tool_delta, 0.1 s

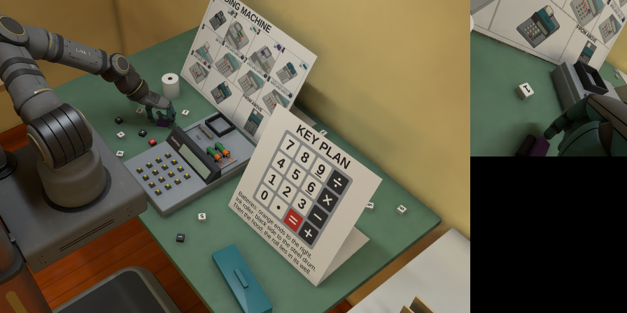R -199 1081 1096, 0 100 0, 99 0 -16, 26, tips 12 12 104, 12 66 105, 5 36 62. Base. Camera 1101, 1 75 66, 100 -1 0

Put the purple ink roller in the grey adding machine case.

R500500502500500500492t500506500i500495500m500500500 B500500500
